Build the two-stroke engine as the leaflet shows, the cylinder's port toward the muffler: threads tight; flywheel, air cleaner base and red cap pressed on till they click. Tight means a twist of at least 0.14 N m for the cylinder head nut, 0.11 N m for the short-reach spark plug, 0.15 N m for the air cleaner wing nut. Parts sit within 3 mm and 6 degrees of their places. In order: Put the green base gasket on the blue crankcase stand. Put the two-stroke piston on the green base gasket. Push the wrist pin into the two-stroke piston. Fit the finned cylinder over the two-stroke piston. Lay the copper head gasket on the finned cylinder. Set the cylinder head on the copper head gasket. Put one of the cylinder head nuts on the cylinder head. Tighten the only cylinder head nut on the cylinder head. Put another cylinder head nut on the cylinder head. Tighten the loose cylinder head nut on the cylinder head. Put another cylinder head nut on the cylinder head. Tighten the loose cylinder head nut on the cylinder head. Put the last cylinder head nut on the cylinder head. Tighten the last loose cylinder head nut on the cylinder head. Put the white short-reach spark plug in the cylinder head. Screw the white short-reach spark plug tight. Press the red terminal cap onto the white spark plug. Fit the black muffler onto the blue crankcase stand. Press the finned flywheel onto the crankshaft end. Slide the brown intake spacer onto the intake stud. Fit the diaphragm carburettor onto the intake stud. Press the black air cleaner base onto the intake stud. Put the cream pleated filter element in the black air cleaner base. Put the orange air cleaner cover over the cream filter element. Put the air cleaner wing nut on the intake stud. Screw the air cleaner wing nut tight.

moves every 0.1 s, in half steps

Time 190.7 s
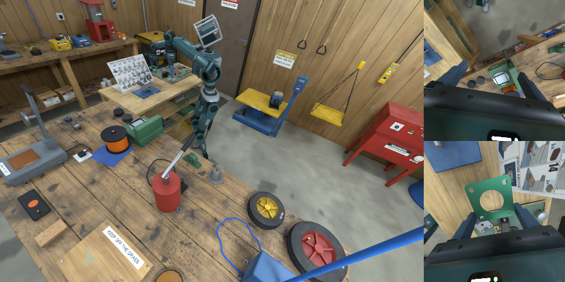C544 R371716738500600501418500557083e437648771 L448641554500600500526500403110e513620541

R487452387498502499500
R485454386
R482458385
R480460385
R479464386e462474413
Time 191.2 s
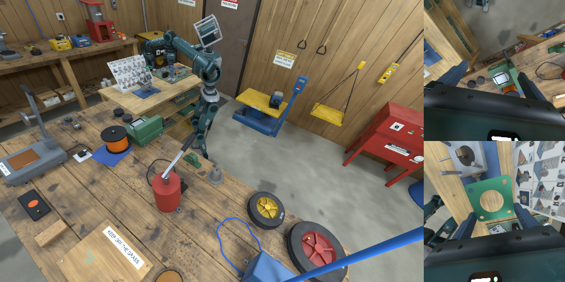C544 R366704707501600500418500557083e425642753 L448641554500600500526500403110e513620541

R480468391499502502500
R481476406
R486490424
R492508453
R497518476
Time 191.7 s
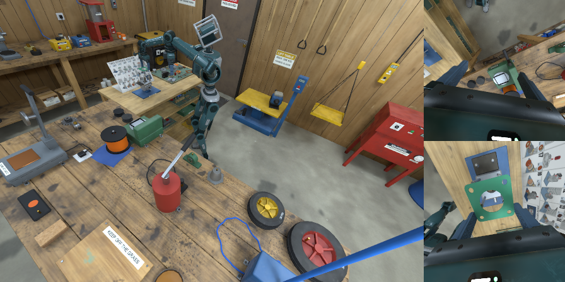C544 R362700685500600500419500558083e419640734 L448641554500600500526500403110e513620541

R498516493
hold
R500500500
hold
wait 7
R502500501
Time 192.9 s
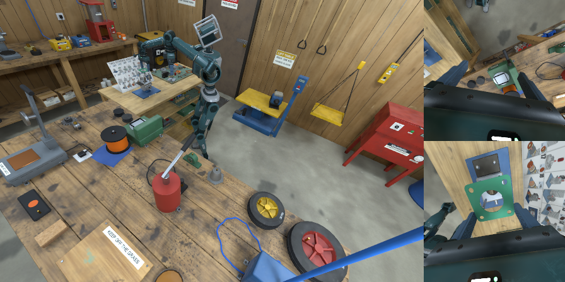C544 R362702684500600500419500558083e419641734 L448641554500600500526500403110e513620541

hold
R502500501
hold
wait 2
R500504500
R500510500
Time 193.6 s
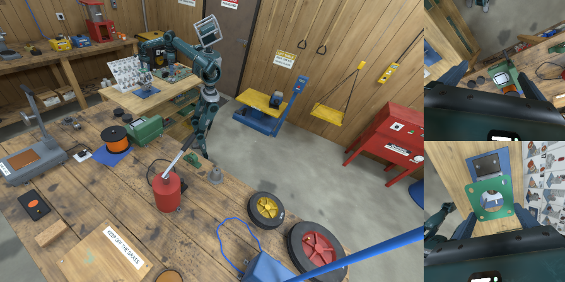C544 R363702684500600500419500558083e419641734 L448641554500600500526500403110e513620541

R499512497
R499512497
R499512497503500499500
R501512498
R501512498
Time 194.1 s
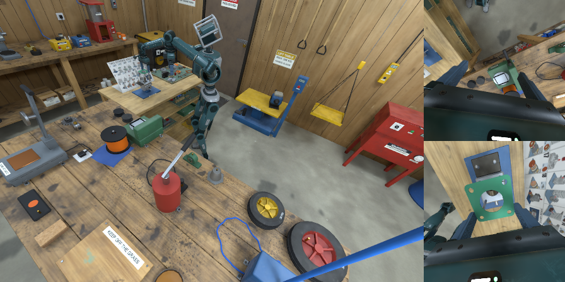C544 R362705683501600501419500558083e418642733 L448641554500600500526500403110e513620541

R501510498
R500510500
R498508499
R500508500
R500508500
